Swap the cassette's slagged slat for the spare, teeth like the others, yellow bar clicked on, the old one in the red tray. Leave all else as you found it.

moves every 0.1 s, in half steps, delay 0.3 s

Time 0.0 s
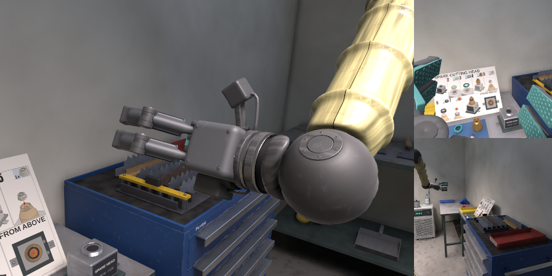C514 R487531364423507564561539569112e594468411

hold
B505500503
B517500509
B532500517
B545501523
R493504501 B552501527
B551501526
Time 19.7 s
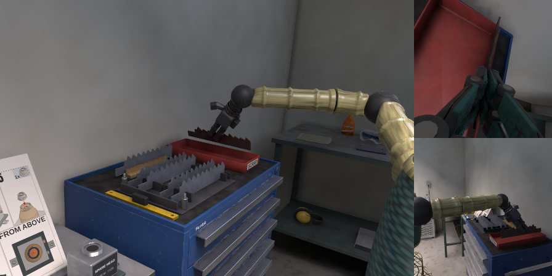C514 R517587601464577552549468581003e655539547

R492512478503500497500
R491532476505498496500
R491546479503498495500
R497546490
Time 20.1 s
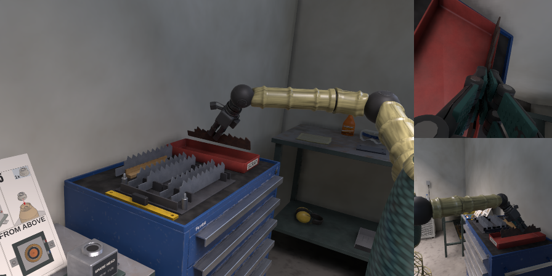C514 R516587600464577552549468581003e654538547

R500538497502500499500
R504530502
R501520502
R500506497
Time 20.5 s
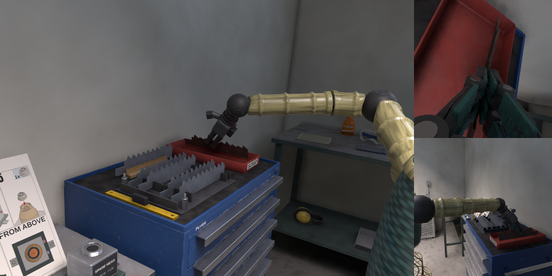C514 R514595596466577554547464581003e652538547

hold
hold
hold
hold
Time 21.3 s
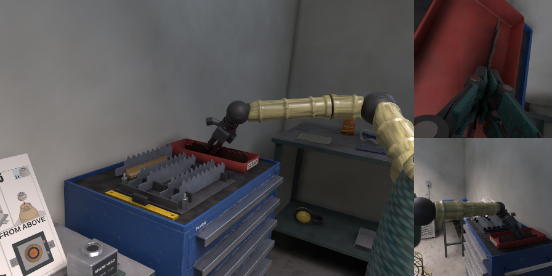C514 R514600596466577554547464581003e652540548

R499494496
hold
hold
hold
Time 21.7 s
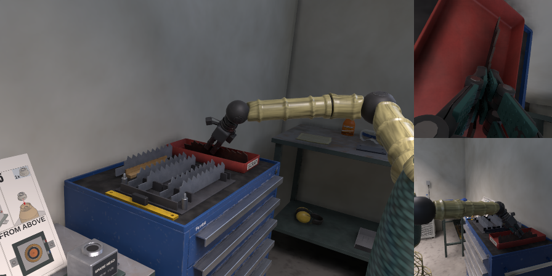C514 R514600595466577554547464580003e652539548

R500498497
R499502498500500500510
R498498494502500499500
R494490487507498497500
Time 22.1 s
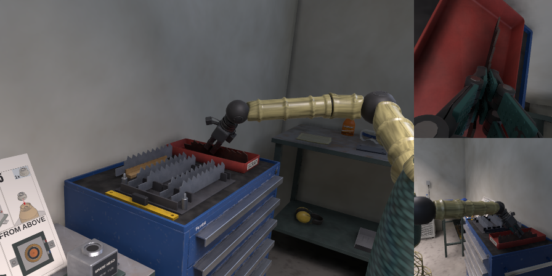C514 R514600595466577554547464581003e652539548

R491482482509500495500
R490478478507500497530
R488470476506500498500
R492460481504504499500
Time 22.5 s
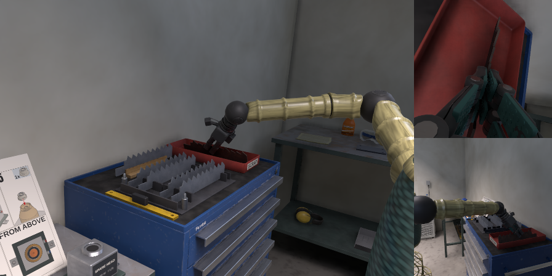C514 R513599594467575557546461580003e651538548

R493434488501508502500
R494418492499514506500
R483426485498524510500
R466444474500532513494
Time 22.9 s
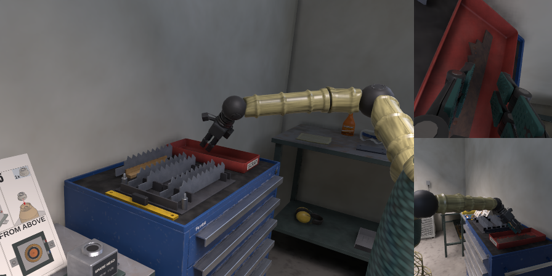C514 R511592590469573560547457577036e648534547

R451472465503536513500
R447492460504536512500
R447500460504536512500
R450502463504536512500
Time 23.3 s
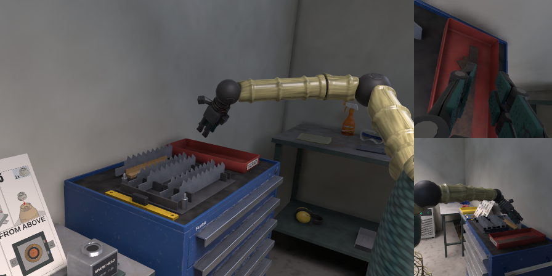C514 R506577587475571565565462566030e641524544

R451506465504536512500
R449504462503536513500
R447502460503536513500
R449502462504536512500
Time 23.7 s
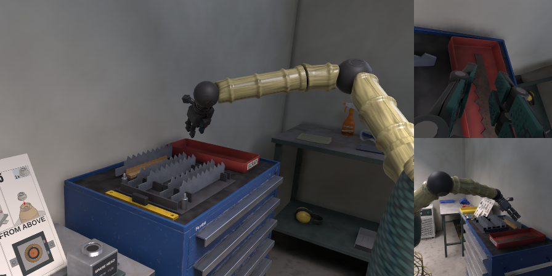C514 R495578579488567573583467544030e622514539

R449502462504536512500
R449504462504536512500
R449504462504536512500
R449502462504536512500
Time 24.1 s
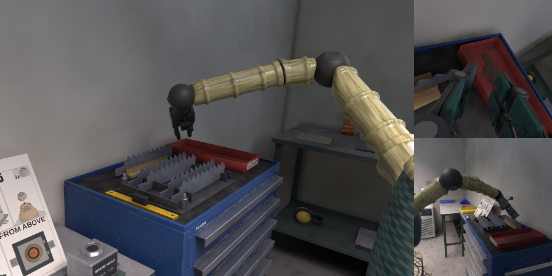C514 R483578571503565576595475518030e600510532

R452502462504536512500
R452502462504536515500
R449502462504536515500
R449504462504536512500
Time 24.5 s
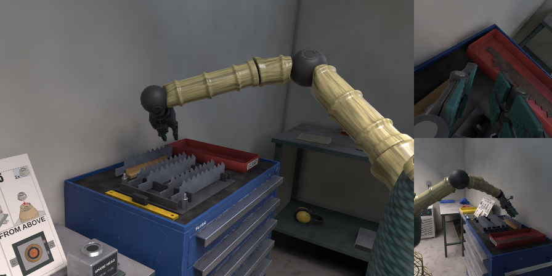C514 R472579562518563575598483490030e580510524

R452504462503534510500
R454504465503532510500
R466502474505526509500
R478502482502516506500e465508472
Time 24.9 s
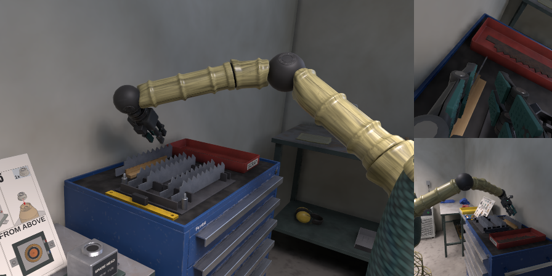C514 R461580554532564570593493463030e561514514

R491500492
R499498496501502502500
hold
hold
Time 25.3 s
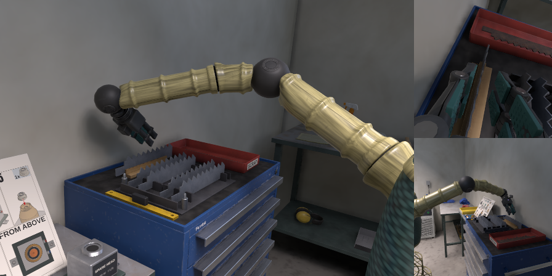C514 R454581549540564565585499448030e549518506

hold
hold
R501498502
R500500503
hold
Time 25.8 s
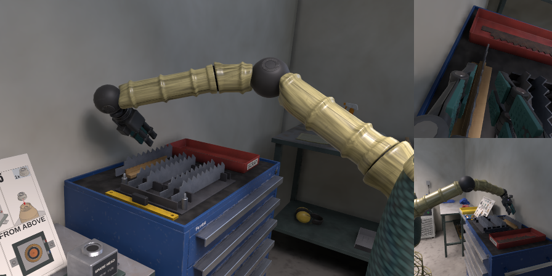C514 R454581549540564565585500448030e548518506

hold
hold
R504508505500500500490
R509522511
R511536517
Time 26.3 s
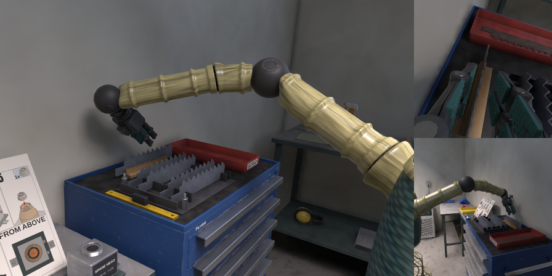C514 R454581549540564565585500448030e548518506

R512544518
R510544512
R506538508
R504532505
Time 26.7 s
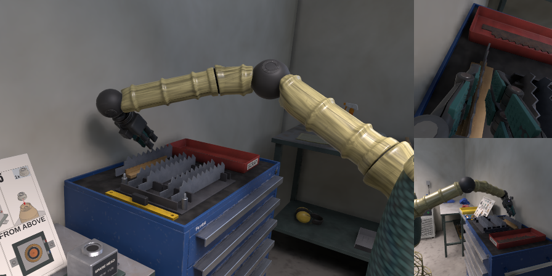C514 R456585552540564565585500448020e549520508

R503526503
R501514502
hold
hold
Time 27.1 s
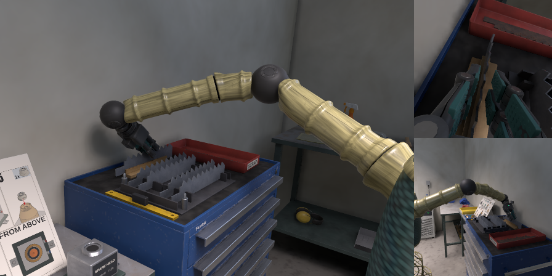C514 R457594554540564565585500448020e549523510

R500498497500500500480
hold
hold
hold
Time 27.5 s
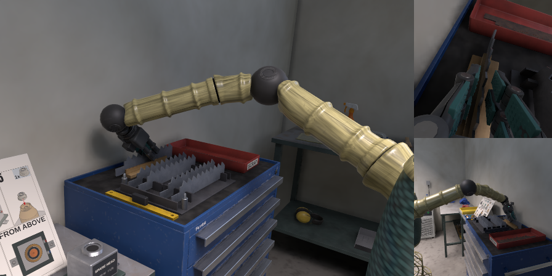C514 R457596554540564565585500448020e549524511

hold
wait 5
R499484498
R500464497
R502434496
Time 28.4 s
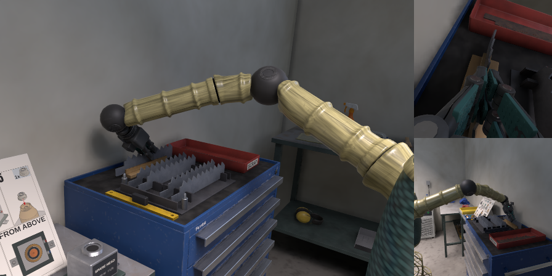C514 R457596554540564565585500447003e549524511

R508412488
R526412469501500502500e532434485
R545428448e544414478
R561456433501500502500e549408471
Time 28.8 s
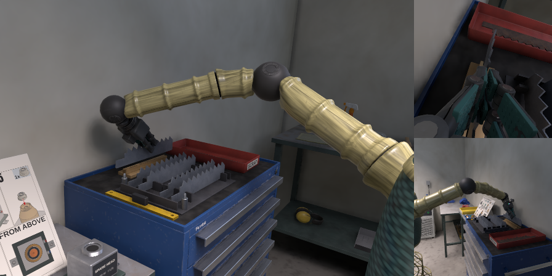C514 R458587554540564565585500448003e550521510

R571482422e552424479
R573498418e551430477
R574502420498502501500e546432471
R574500420
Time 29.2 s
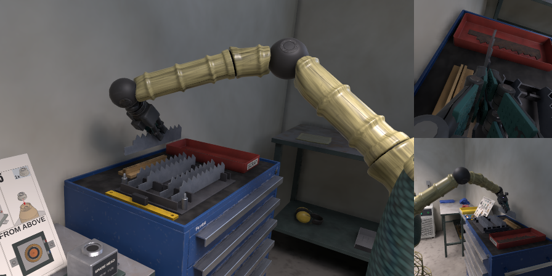C514 R468574542539564566586502448003e559504505

R570504421500500500500
R552528443500500500500
R532552467
R513554484
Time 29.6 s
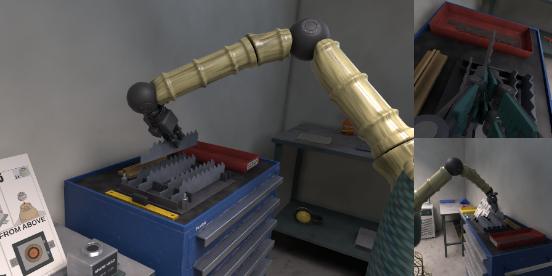C514 R484574525538564567586503449003e570490501

R502542493
R500522497
hold
hold
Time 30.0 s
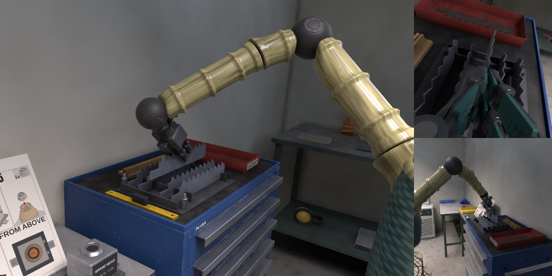C514 R490584519538564567586503448003e572489501

R500498497
hold
hold
R499504498499502498500
R497512497497502497500
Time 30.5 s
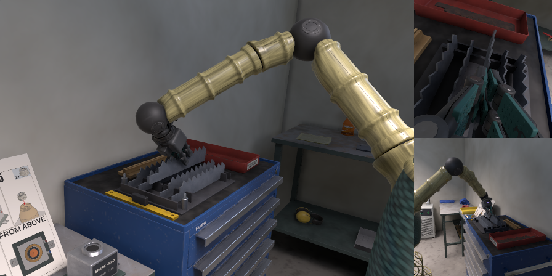C514 R490586519538564566586503448003e571490501

R497518497497500497500
R500522497
R500524497
R499528498
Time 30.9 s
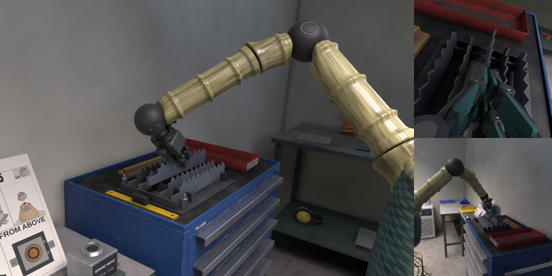C514 R490588518540565565585501448003e570491501

R499528498
R500522497
R499514496
hold
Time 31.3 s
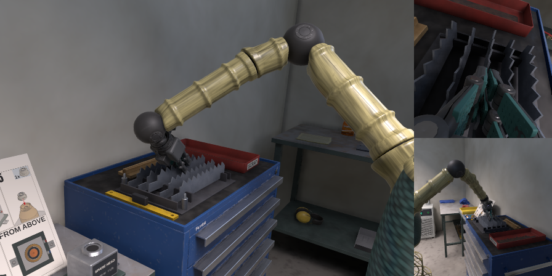C514 R490594519539565565585501448003e568493502

hold
R500504500497500503513
hold
R500502500497500500500
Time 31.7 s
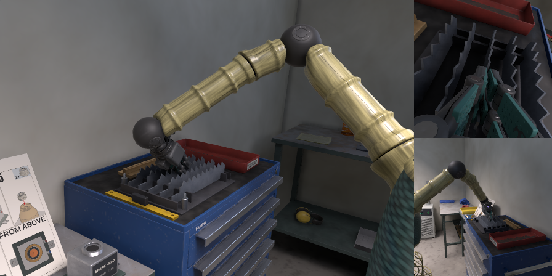C514 R490596518540563566585501448003e566494502

hold
R500496497
R499482496
R498462494
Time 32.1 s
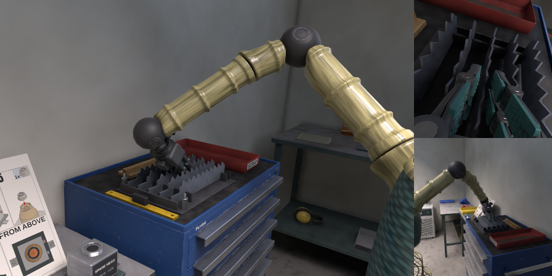C514 R490597518540564565585500448019e566495502

R493436485500494500500
R487424474501486502500e526468484
R482442468501476502500
R481474467502468499500
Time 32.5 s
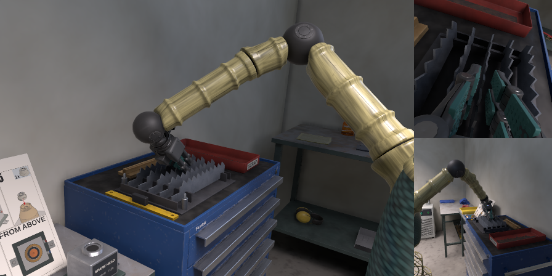C514 R489591517540565565586500448019e567493501

R480494465502462499500
R481500464503460500500
R481498464501462502500
R481498464500462500500
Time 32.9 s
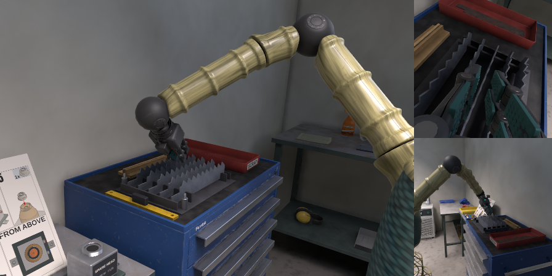C514 R485581511525564572594500467019e572487498

R481502464500462500500
R481500464501462502500
R481498464501462502500
R481500464500462500500
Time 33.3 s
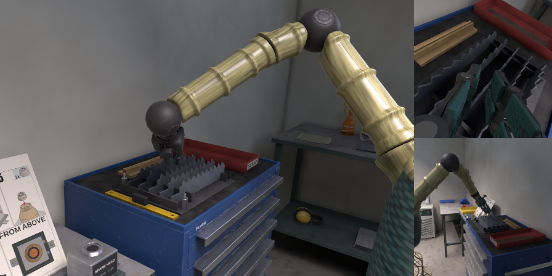C514 R481581503503563577600501496019e575484497

R481502464500460500500
R480502462500460500500
R481500461500462500500
R481502461501462502513
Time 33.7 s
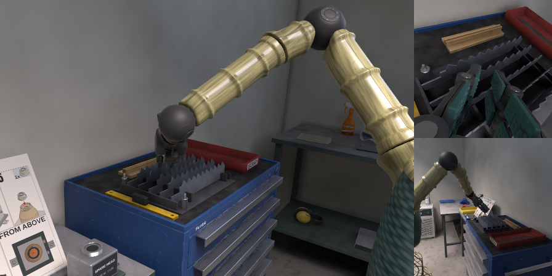C514 R477581495480563575597501524019e579482498

R480506462501462502500
R480506462500462500500
R480506462500460500500
R481508461500460500500
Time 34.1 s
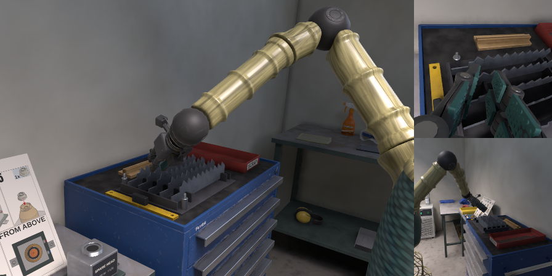C514 R472582486459562567586501552029e583482500

R481510461500462500500
R483510463500464500500
R486508473501472502500
R491506482500482500500
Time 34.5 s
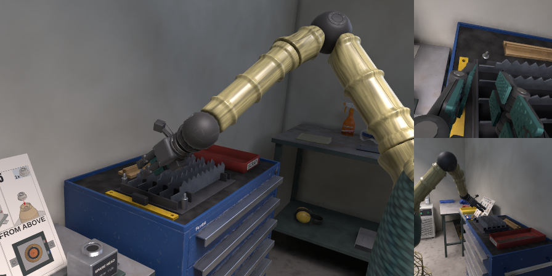C514 R468583478442562553567500574032e586484505

hold
hold
hold
hold
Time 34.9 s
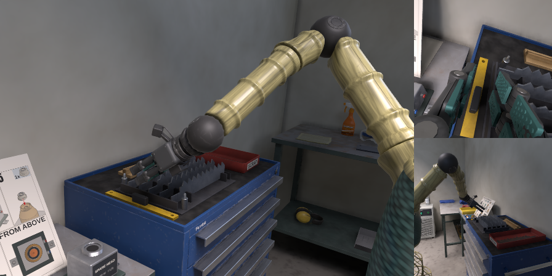C514 R465585472433562541553500585032e587487508

hold
hold
R500500500
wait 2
R499500498
hold
R498506501500500500490
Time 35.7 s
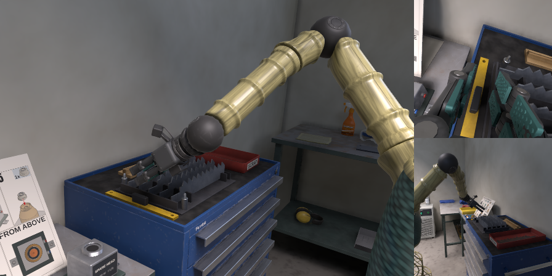C514 R465585473433562541553500585032e587487509

R494516505
R489532509
R482548512501498502500
R482550512
R485542510
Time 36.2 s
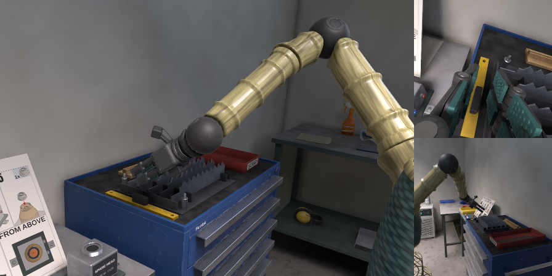C514 R465587473433562541553500585022e586488509

R489530506
R494524502
R496518501
hold
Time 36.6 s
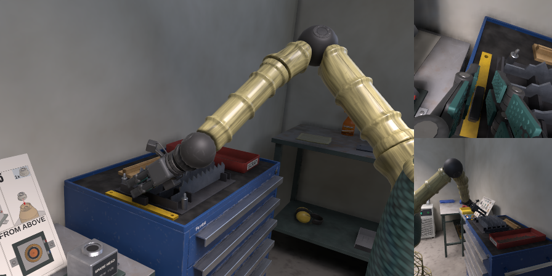C514 R461597476432561541552500585022e580494511

hold
R502498499500500500478
hold
hold
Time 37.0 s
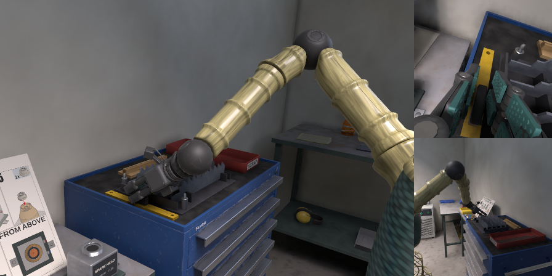C514 R460601477432561541552500585022e577496512

hold
hold
hold
R500488500
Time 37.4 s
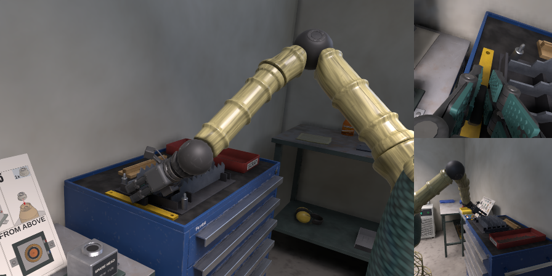C514 R460601476432561541552500585013e578496512

R500472500
R500448497
R503432500
R511432517
R519446533498500501500
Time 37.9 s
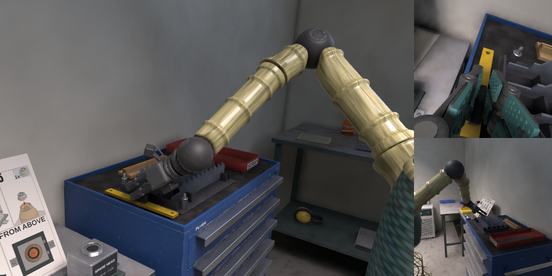C514 R460598477432561541552500585013e579495512

R528472547497500503500
R530492550
R522508536500500503500
R511514520500500503500
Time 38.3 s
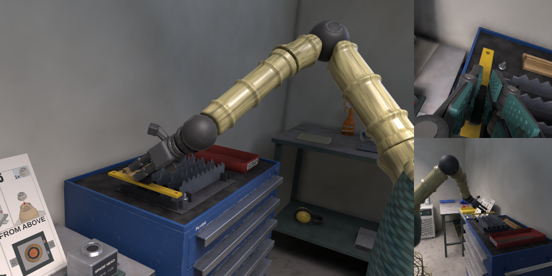C514 R462585480432561541552501585013e590490512

R503510507498500501500
hold
hold
hold
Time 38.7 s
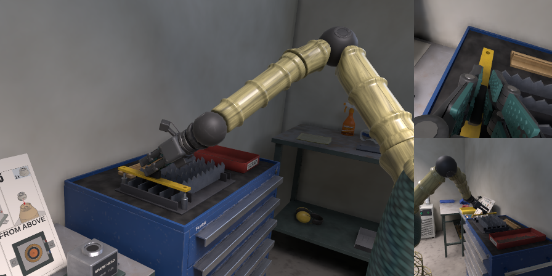C514 R467585488431560540552503586013e598493519

R500502497503500497500
R502506496505502493500
R499510496
R497512497
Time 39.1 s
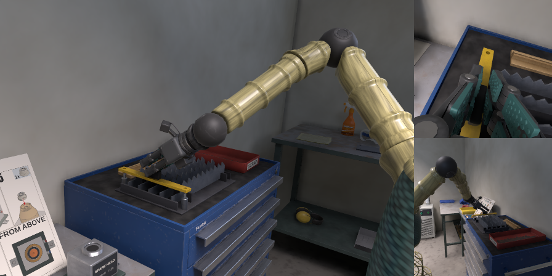C514 R467586489431560539552503586013e598493519

R500516500
R503516500
R502510499
hold
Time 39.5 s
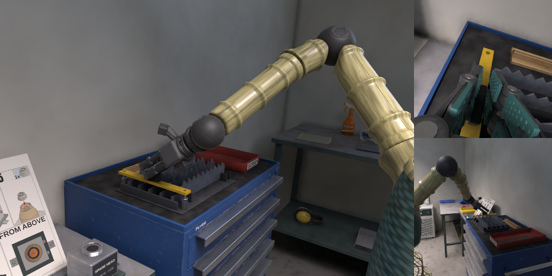C514 R467588488433562541552500585013e595492518

hold
hold
hold
hold
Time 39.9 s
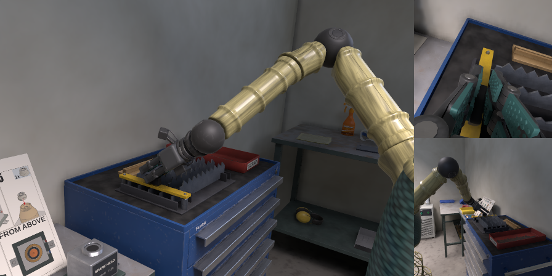C514 R467590488433562541552500585013e594494518

R500498497
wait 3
R499506498
R497514500
R496520501
R494526502
R494528502
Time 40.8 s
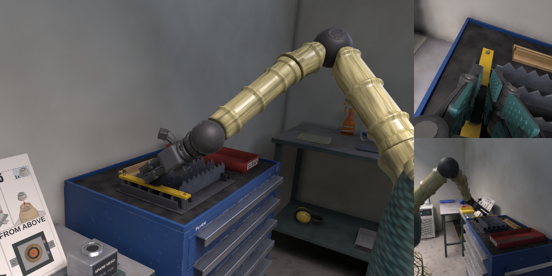C514 R467591488433561541552500585013e594494518

hold
hold
R496518501
R497510500
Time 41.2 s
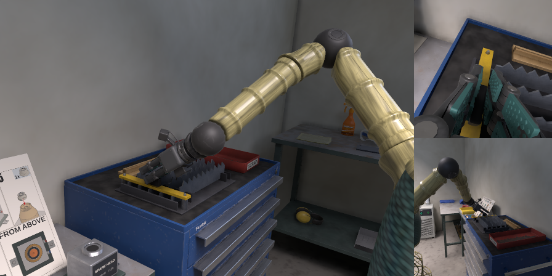C514 R467591488432560542552500585013e593494519

R499502498
R500496497
R500494497
hold
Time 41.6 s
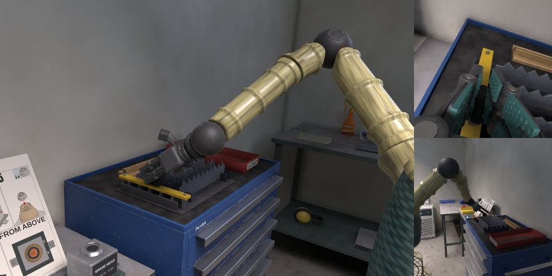C514 R467591488432560542552500585013e594494519

hold
R500494497500500500512
hold
hold
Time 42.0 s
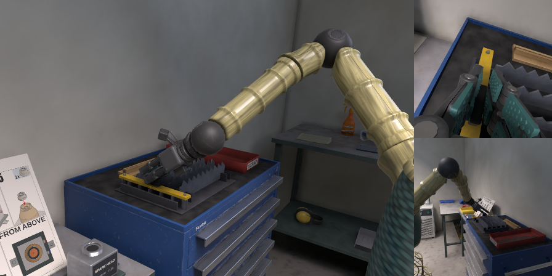C514 R467591488433561542552500585013e594494518

hold
R502496499
R505482496
R512460490
